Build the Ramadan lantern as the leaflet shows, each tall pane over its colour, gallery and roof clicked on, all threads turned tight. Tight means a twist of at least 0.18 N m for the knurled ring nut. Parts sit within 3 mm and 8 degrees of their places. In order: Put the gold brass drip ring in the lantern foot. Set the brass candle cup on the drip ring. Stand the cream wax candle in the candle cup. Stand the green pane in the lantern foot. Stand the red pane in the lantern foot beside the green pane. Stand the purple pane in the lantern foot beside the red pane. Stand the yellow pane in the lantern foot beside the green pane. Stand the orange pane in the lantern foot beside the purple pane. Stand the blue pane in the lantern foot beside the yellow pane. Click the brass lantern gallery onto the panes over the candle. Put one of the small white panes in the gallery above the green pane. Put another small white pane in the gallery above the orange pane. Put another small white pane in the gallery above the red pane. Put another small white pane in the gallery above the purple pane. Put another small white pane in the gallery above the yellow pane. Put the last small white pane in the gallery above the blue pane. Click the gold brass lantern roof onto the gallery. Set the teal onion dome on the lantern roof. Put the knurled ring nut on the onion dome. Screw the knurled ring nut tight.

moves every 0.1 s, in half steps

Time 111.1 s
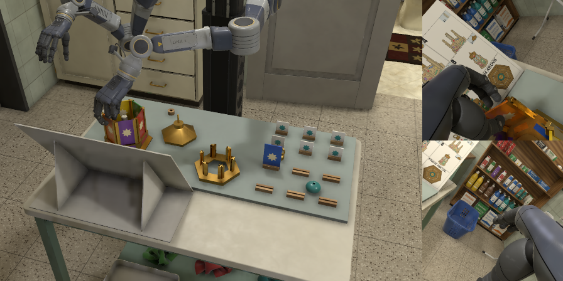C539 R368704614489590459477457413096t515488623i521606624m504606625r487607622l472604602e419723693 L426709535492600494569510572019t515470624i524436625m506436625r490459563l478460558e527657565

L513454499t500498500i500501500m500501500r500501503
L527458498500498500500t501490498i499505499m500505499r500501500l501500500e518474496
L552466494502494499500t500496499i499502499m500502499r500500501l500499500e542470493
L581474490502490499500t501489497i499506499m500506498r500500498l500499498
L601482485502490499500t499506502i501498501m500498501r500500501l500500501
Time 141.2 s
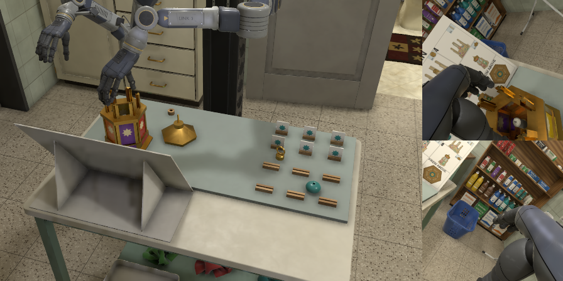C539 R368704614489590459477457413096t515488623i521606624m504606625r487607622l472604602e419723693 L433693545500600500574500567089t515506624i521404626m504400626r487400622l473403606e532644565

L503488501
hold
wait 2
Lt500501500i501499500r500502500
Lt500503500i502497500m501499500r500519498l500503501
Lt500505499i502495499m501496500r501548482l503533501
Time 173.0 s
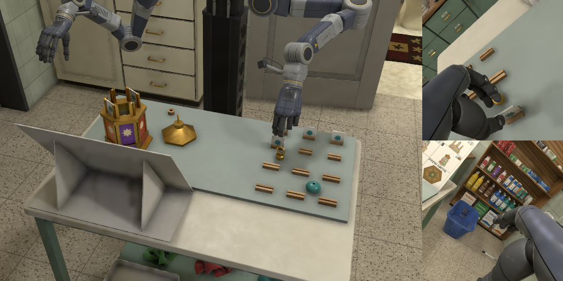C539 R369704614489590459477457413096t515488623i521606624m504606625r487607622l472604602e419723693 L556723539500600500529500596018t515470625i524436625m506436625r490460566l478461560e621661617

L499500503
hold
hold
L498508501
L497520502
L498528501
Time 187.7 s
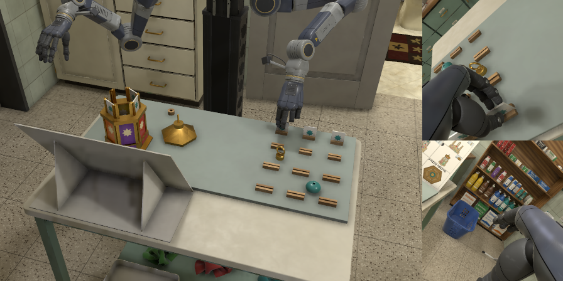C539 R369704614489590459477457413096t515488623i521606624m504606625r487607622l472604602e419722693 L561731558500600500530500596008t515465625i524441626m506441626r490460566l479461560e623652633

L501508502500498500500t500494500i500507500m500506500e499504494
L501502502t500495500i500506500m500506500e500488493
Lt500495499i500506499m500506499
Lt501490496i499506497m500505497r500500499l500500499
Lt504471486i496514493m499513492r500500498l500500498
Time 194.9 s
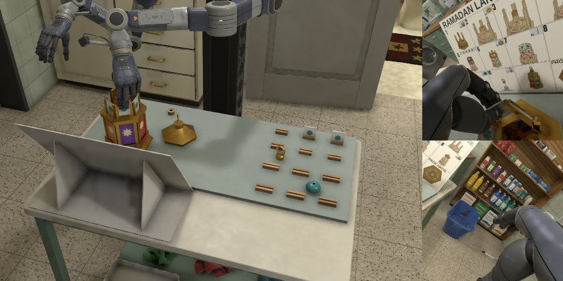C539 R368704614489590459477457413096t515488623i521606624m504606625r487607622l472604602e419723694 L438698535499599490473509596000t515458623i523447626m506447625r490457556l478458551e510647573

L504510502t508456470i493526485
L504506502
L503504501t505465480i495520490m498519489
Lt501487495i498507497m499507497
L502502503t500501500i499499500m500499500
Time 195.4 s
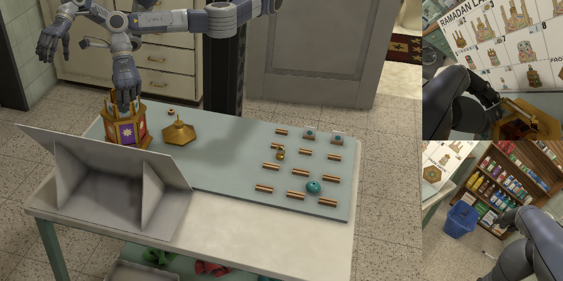C539 R368704614489590459477457413096t515488623i521606624m504606625r487607622l472604602e419723694 L438699534499600490473509596000t515459624i524447626m506447625r490457556l478458551e510648573

Lt500502500i500498500m500498500
Lt500502500i500497500m500497500
L503500501t500503500i500496500m500497500
Lt500510500i499489499m500491499r500502504l500502503
Lt500508501i500492500m500492500r500501504l500501503
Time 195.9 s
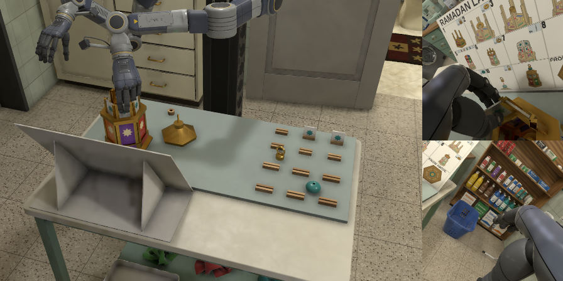C539 R368704614489590459477457413096t515488623i521606624m504606625r487607622l472604602e419723694 L438700535499600490473509596013t515467624i523438625m506439625r490458558l478459552e510648573

Li500495500r500502507l501502505
Lt500502500r500500504l501501502
L503492501r500500503l500500502
L503486501r500500502l500500502
L504472502r500500502
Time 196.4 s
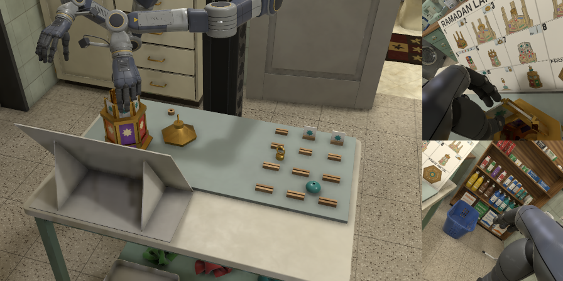C539 R368704614489590459477457413096t515488623i521606624m504606625r487607622l472604602e419723694 L438698534499600490473509596020t515470624i524436626m506435625r490459564l478460557e510648573

L504460502r500500502
L503470501r500500502l500500502e498504501
L501488502r500501501e493528500
Lr500501501e490546499
Ll501501501e493550500
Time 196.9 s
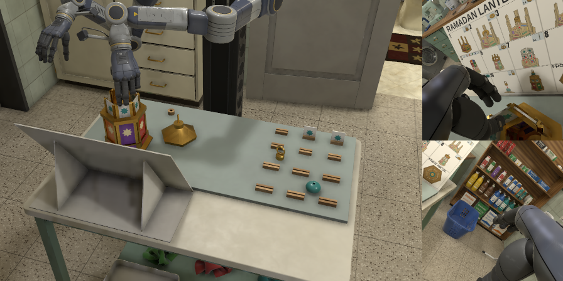C539 R368704614489590459477457413096t515488623i521606624m504606625r487607622l472604602e419723694 L437693535499600490473509596020t515470624i524435626m506435625r490460566l478460559e509651573

Le492550502
Re491506501 Le490550506
L504498502e487550510
Le487544513
Le484546517
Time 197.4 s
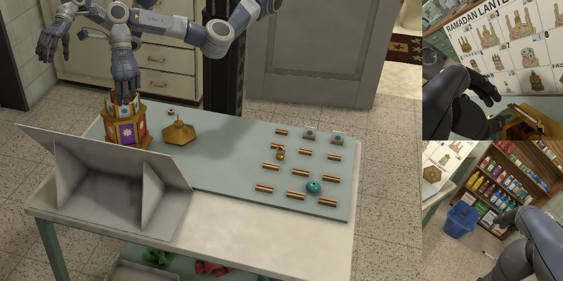C539 R368704614489590459477457413096t515488623i521606624m504606625r487607622l472604602e419723693 L438692535499600490474509596020t515470624i524435626m506435625r490460566l479461560e507664575

Le483540518
L503500501i500501500m500501500e482538520
L511492503t500498499i500502499m500502499e491528512
L525480503499502498500t501492498i500505498m500504498r500499498l500499498e510512496
L550478505500506500500t500498500i500502500m500502500r500500499l500499500
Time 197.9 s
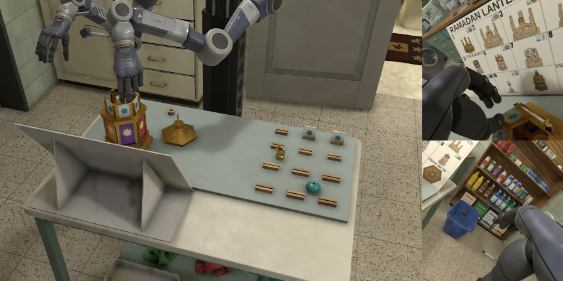C539 R368704614489590459477457413096t515488623i521606624m504606625r487607622l472604602e419723693 L441690535499599490475509596012t516466623i524439624m506438624r490460565l479461559e505673577

L579486506500508500500t501494499i499503500m500503499r500500498l500500499
L599496507502508499500t501489497i499505499m500506498r500500497l500500498
L606502508503510501500t499504501i500498500m500498500r500500501l500501501e592534469
L607506509503510501500t499508502m500496502e612510464
L610510510503510498500m500495502l500500502e621494468
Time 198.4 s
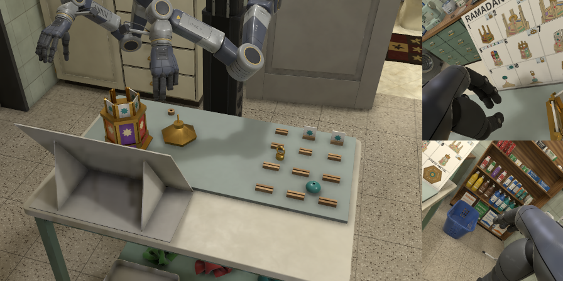C539 R368704614489590459477457413096t515488623i521606624m504606625r487607622l472604602e419723693 L467690536498600491483509598014t515468624i523438625m506438625r490460566l478461559e529681568

L610514510503510498500e618502481
L608516511503510498500e609520498
L607516509503510498500e602532513
L607514509503510498500e599534524
L608516508503510498500e598536534
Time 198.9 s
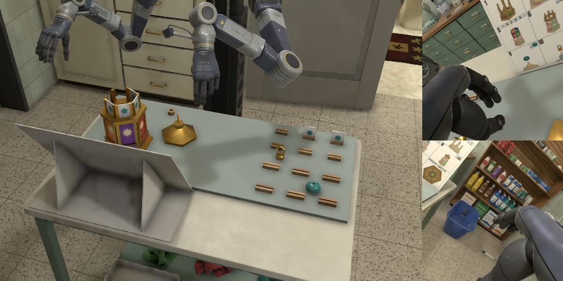C539 R368704614489590459477457413096t515488623i521606624m504606625r487607622l472604602e419723693 L497694538498600493493507600017t515470624i523437625m506437625r490460566l478461560e559686569

L607518509503510498500e599536542
L607518509502510499500e595536554
L607518509502510499500e589538565
L606520508502510499500e583538573
L604520509502510499500e575536580
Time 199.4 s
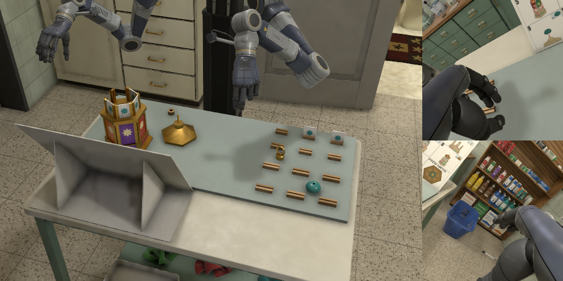C539 R368704614489590459477457413096t515488623i521606624m504606625r487607622l472604602e419723693 L523699540498600495502505600017t515470624i523437625m506437625r490460566l478461560e584697584

L604520509503510498500e565534587
L605520510503510498500e554534591
L605522510502510499500e542532594
L604522509502510499500e532530591
L604522509502510499500e521524583
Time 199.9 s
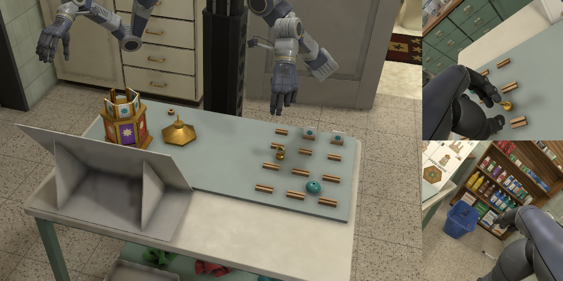C539 R369704614489590459477457413096t515488623i521606624m504606625r487607622l472604602e419723693 L554706542499600497513503599017t515470624i523437625m506437625r490460566l478461560e598706609

L604524509502510499500e514520576
L604526509502510499500e509516567
L604526509502510499500e505512558
L602526510502510499500e501510547
L602526510501510497500e485520526
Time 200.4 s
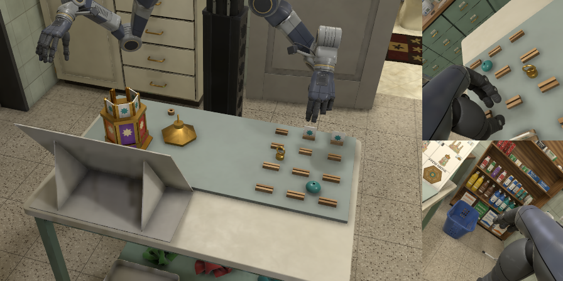C539 R369704614489590459477457413096t515488623i521606624m504606625r487607622l472604602e419723693 L582713543499600499522501598017t515470624i523437625m506437625r490460566l478461560e601710627

L600528509501508497500e470528504
L592530509502508499500e472522493
L576528509502508499500e487510498
L559524508501506497500e496504500
L538520505501504497500e492506498
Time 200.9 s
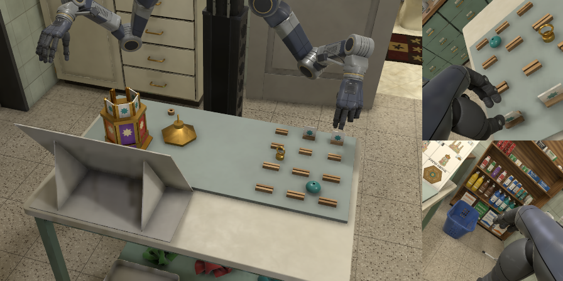C539 R369704614489590459477457413096t515488623i521606624m504606625r487607622l472604602e419723693 L604721545500600500528500596017t515470624i523437625m506437625r490460566l478461560e596715627

L518518503e487510494
L506512501e488510496
hold
hold
L499498503
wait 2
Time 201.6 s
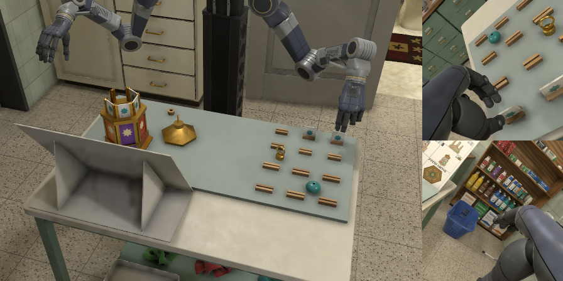C539 R369704614489590459477457413096t515488623i521606624m504606625r487607622l472604602e419723693 L605723545500600500529500596017t515470624i523437625m506437625r490460566l478461560e594716627

L497500502
hold
hold
L499500503
L499510503
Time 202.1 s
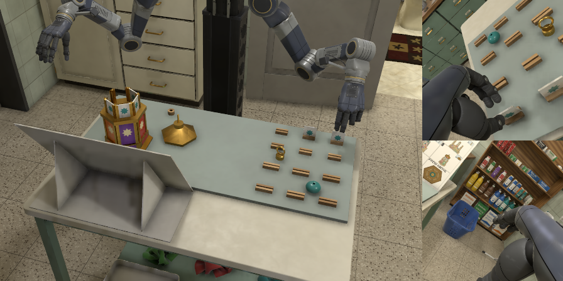C539 R369704614489590459477457413096t515488623i521606624m504606625r487607622l472604602e419723693 L604723545500600500529500596017t515470624i523437625m506437625r490460566l478461560e593717627

L500522500498500501500
L500530500e478516502
L499532503t500496500i500502500m500504500e470520497
L499524503t500495500i500503500m500505500e477514498
L501516502m500505500
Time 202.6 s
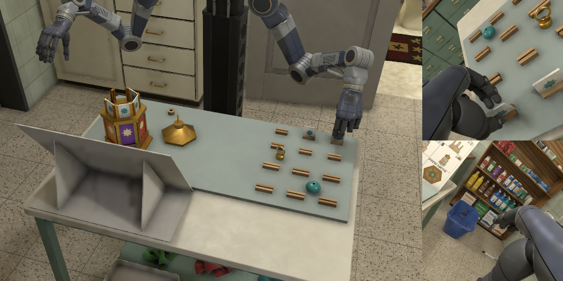C539 R369704614489590459477457413096t515488623i521606624m504606625r487607622l472604602e419723693 L604730545500600500529500596012t515467624i523439625m506440625r490460566l478461560e588720627

L501508502t500496500i500503500m500505500
L499504503t500496500i500503500m500505500
Lt500496500i500503500m500505500
Lt500496500i500504500m500505500
L501498502t500501500m500501500
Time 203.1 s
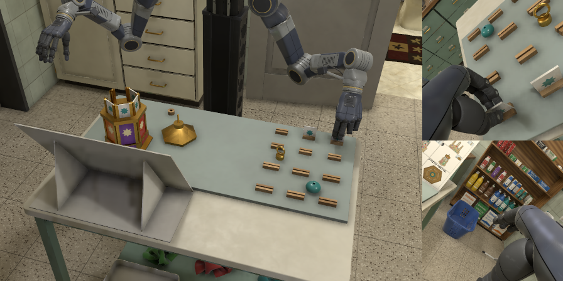C539 R369704614489590459477457413096t515488623i521606624m504606625r487607622l472604602e419723693 L604732545500600499529501596002t515462625i523443625m507446626r490460566l478461560e587721627

Li500504500
Li500504500
L501492502i500504500
L499484503t502480493i498507497m499510495r500500499l501500499
L499474503t505463480i496516491m498519488r500500497l501500497
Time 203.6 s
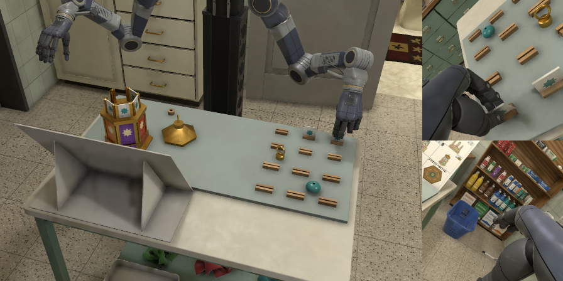C539 R369704614489590459477457413096t515488623i521606624m504606625r487607622l472604602e419723693 L604730545500600500529500596000t515462624i524448625m506447625r490460566l479461560e588721627

L494464501t508453468i494523486m497524484
L474452504500498500500m497524484r500500497l501500497
L451442504501494502500t507456470r500500497l501500498
L428444505499492503500r500500497l500500498
L412450505499492503500m497524483r500500497l500500498
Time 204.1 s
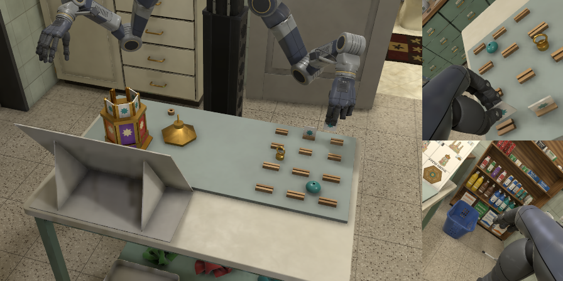C539 R369704614489590459477457413096t515488623i521606624m504606625r487607622l472604602e419723693 L594718545499600499525501597000t515459623i524448625m507448625r490460561l479461555e589719623

L404456508499492503500
L401458507499492503500r500499497l500499498e495498477
L401462507500490504500e498494473
L401466507500490504500e496492463
L398468506499490506500r499499499l500499498e493490455
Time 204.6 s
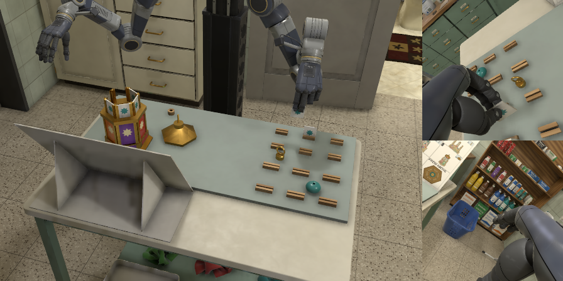C539 R369704614489590459477457413096t515488623i521606624m504606625r487607622l472604602e419723693 L567707547497600499517502599000t515459623i524448625m506448625r491459557l479460553e587718616

L398468506498490504500
L398468506499492503500e500472439
L398470506500492504500r500499499l500499499e516452434
L398472506499490506500e523434427
L396474507498490504500e516422415
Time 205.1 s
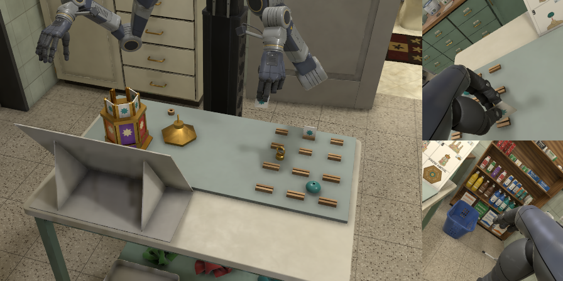C539 R368704614489590459477457413096t515488623i521606624m504606625r487607622l472604602e419723693 L539699549494600497508504600000t515459623i524448625m506448625r490458556l478458551e589708599

L396474507499490503500e498412405
L396474507500490504500e479408405
L396476507499490506500e463400410
L396476507499490506500e449398417
L398476506499490506500e434396428
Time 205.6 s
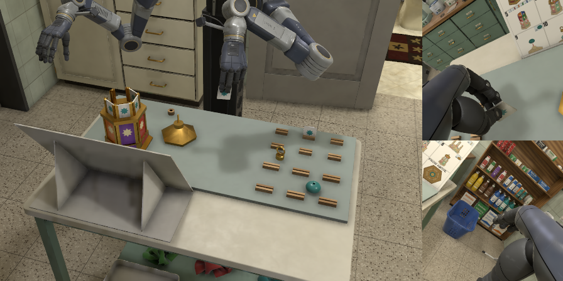C539 R368704614489590459477457413096t515488623i521606624m504606625r487607622l472604602e419723693 L510692551492600495499505600000t515459623i524448625m506448625r490458556l478458550e581681574

L396478507498490504500e423396439
L398478509498490504500e412396453
L398478509499488506500e408400465
L396480507499490506500e404402482
L396480507498490504500e403404494
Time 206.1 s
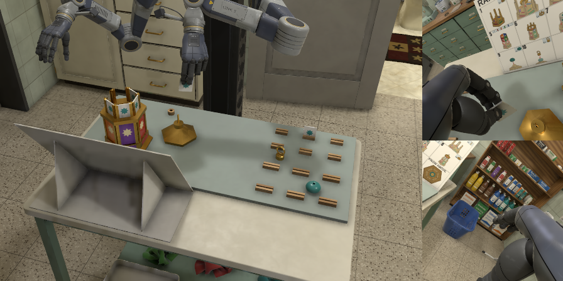C539 R368704614489590459477457413096t515488623i521606624m504606625r487607622l472604602e419723693 L481687553490599493489506599000t515459623i524448625m506448625r490458556l478458550e557653562

L398480506498490504500e401414507
L398480506498490504500e401436514
L398482506498490504500e394468518
L398486506498490504500e394492523
L404490508498492504500e402502528
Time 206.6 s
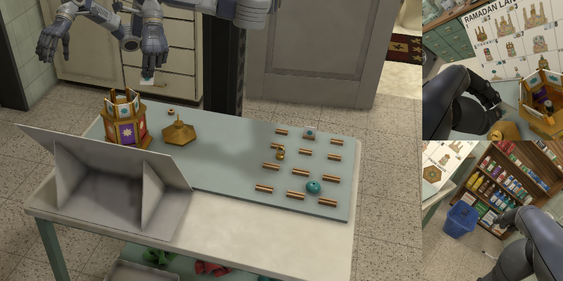C539 R368704614489590459477457413096t515488623i521606624m504606625r487607622l472604602e419723693 L452682554488599490478507597000t515459623i524448625m506448625r490458556l478458550e528639567

L413492507498492504500e409504532
L429496506498494504500e423506531
L447502505498496501500e441510527
L471506502498498501500e466508517
L489510502
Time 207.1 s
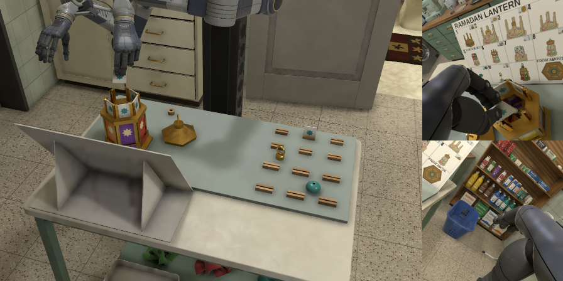C539 R368704614489590459477457413096t515488623i521606624m504606625r487607622l472604602e419723693 L433682556488599488473508596000t515459623i524448625m506448625r490458556l478458550e510640575

hold
L503502501
hold
hold
hold
hold
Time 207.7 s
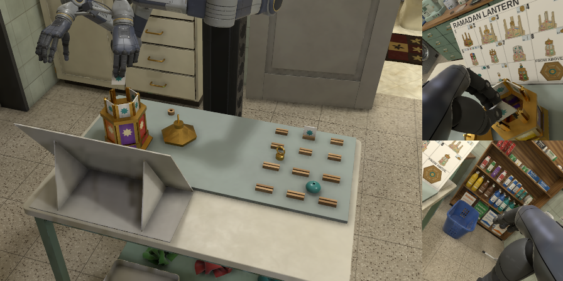C539 R368704614489590459477457413096t515488623i521606624m504606625r487607622l472604602e419723693 L433683556487598488473508596000t515459623i524448625m506448625r490458556l478458550e509641575

L506498501
hold
L506498501500498500500
hold
hold
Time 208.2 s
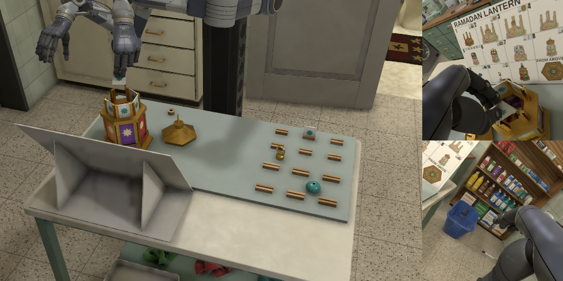C539 R368704614489590459477457413096t515488623i521606624m504606625r487607622l472604602e419723693 L433683556488598488473508596000t515459623i524448625m506448625r490458556l478458550e510641575

L503502501499502498500
L503506501498504497500
L504508502496504498500
L504508502t506457471m497525483r500499500
L503508501
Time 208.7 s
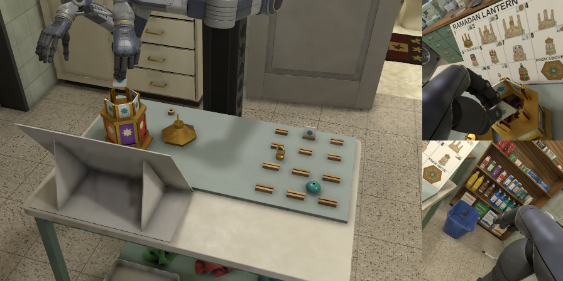C539 R368704614489590459477457413096t515488623i521606624m504606625r487607622l472604602e419723693 L434685556489598486475511596000t515459623i524448625m506448625r490458556l478458550e510641575

L503506501
L503506501
L504506502
L507504503
L508504502501500497500
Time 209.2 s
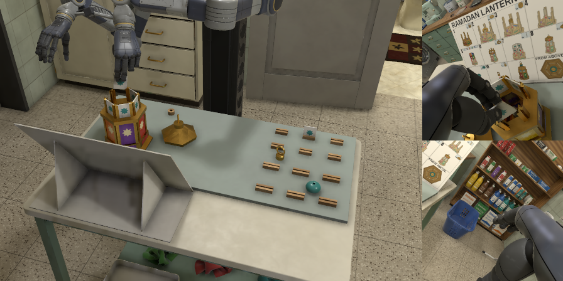C539 R368704614489590459477457413096t515488623i521606624m504606625r487607622l472604602e419723693 L434687556489598486475511596000t515459623i524448625m506448625r490457556l478458550e510642574

L504506502502500492500
L498508501503500486500
L496510500504500483500
L496510500505500485500
L498508501504500491500
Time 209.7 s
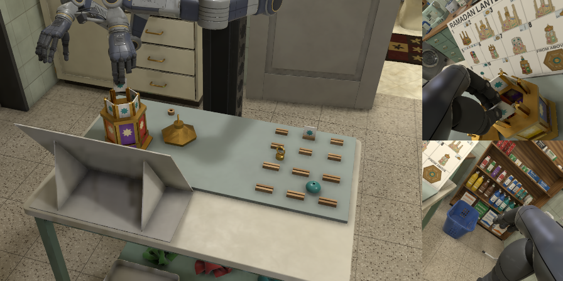C539 R368704614489590459477457413096t515488623i521606624m504606625r487607622l472604602e419723693 L433690556501599490476510597000t515459623i524448625m506448625r490457556l478458550e505643577

L503502501
hold
hold
L502508499501500497500
L500516500501500494500
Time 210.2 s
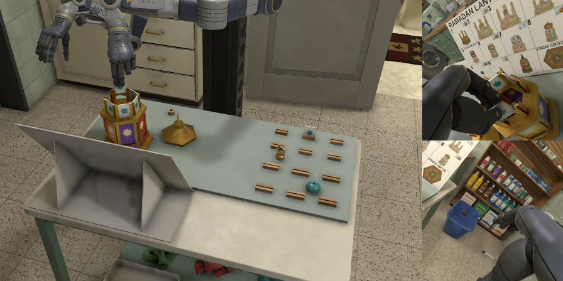C539 R368704614489590459477457413096t515488623i521606624m504606625r487607622l472604602e419723693 L433691555503599490477510597000t515459623i524448625m506448625r490457556l478458550e503644578

L501524502
L502526503
L503522501e494506501
L503516501
L504512502m497525482
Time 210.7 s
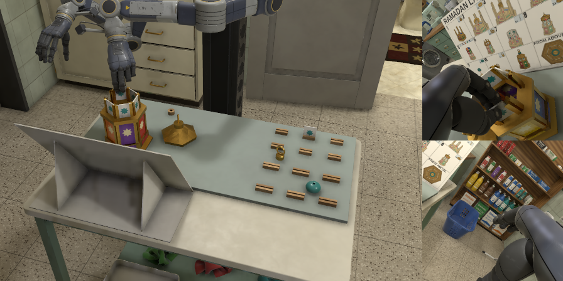C539 R368704614489590459477457413096t515488623i521606624m504606625r487607622l472604602e419723693 L432697555504599491477510597000t515459623i524448625m506448625r490457556l478458550e502647579

L504510502
L504508502
L504506502t504466481i496517491m498520487
Lt501487495i498506497m499507496
L504502502t500501500i501499500m500499500
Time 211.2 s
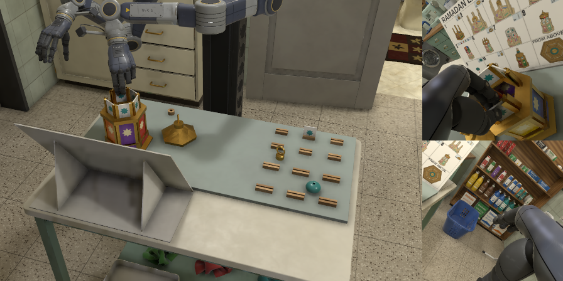C539 R368704614489590459477457413096t515488623i521606624m504606625r487607622l472604602e419723693 L432699555504599490477510597000t515459623i522446625m506447625r490457556l478458550e502648578

Lt500502500i501498500m500498500
Lt500503500i501498500m500497500
L503500501t500504500i500497500m500497500
Lt500510500i500491500m500490500r500502503l500502504
Lt500508501i500492500r500503504l500501503
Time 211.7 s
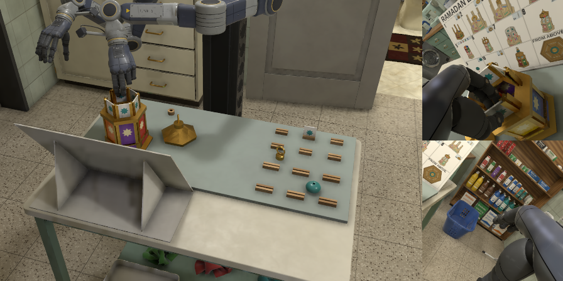C539 R368704614489590459477457413096t515488623i521606624m504606625r487607622l472604602e419723693 L432699555504599491477510597013t515468624i524439625m506439625r490458558l478459552e502648578

Lm500494500r500502506l501502505
hold
L503492501l500500502
L503484501r500500502l500500502
L503470501r500500502
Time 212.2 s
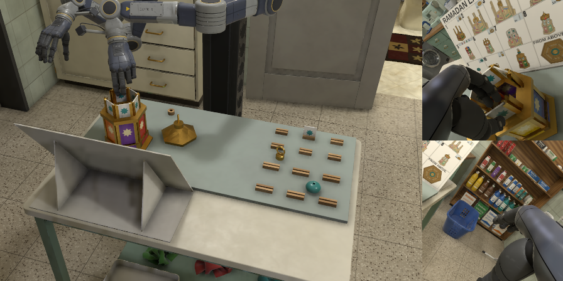C539 R368704614489590459477457413096t515488623i521606624m504606625r487607622l472604602e419723693 L432697555504599491477510597020t515471624i524436625m506436625r490460563l478460557e502647578

L504460502r500500502
L504470502r500500502l500500502
L503486501e494510501
Lt500499500m500501500l501500502e493524500
L513494502t500497499l501500501
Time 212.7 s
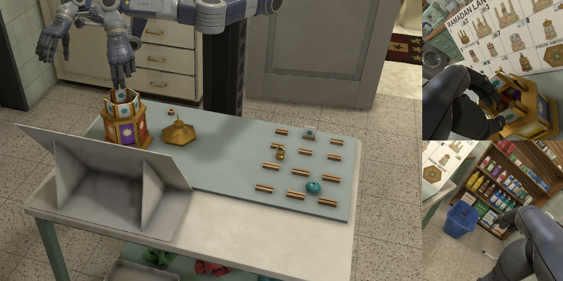C539 R368704614489590459477457413096t515488623i521606624m504606625r487607622l472604602e419723693 L432692555504599491477510597019t515470624i524436625m506436625r490460566l479461560e502647579

L529482501500502500500t501491498i499503500m500504499r500500499l501500499
L557480500500506500500t500497499i500501500m500502499r499500500l500501500
L587488500501508502500t500493498i500503499m500504498r500500498l500500498
L606498500503510501500t499505501i500499500m500498500r500500501l500500501
L612506499503512501500m500497501
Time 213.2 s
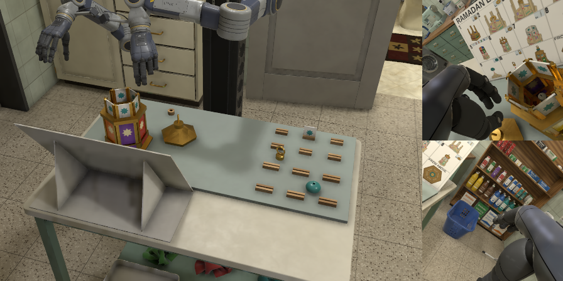C539 R368704614489590459477457413096t515488623i521606624m504606625r487607622l472604602e419723693 L452689555503600491484509598013t515466623i523438625m506439624r490460565l479461559e519647568

L612510499503512501500l500500501e613510466
L613514501503510501500t500502501m500499501e615508476
L612516502503510501500e618510486
L613518501504510500500e620516497
L613520501503512498500e625516508
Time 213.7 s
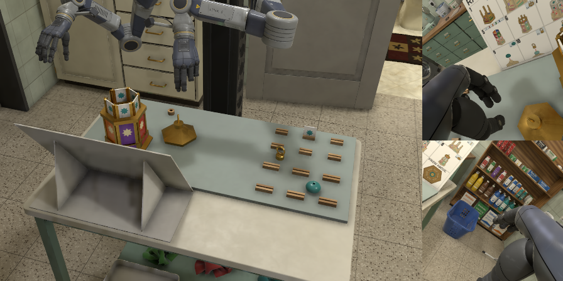C539 R368704614489590459477457413096t515488623i521606624m504606625r487607622l472604602e419723693 L483693554501600493494507600018t515470624i523437625m506436625r490460566l478461560e552650562

L610520500502512499500e627516520
L610520500503510501500e631522534
L610522500503510501500e632526550
L610524500503512501500e635524570
L610524500502512499500e627524588
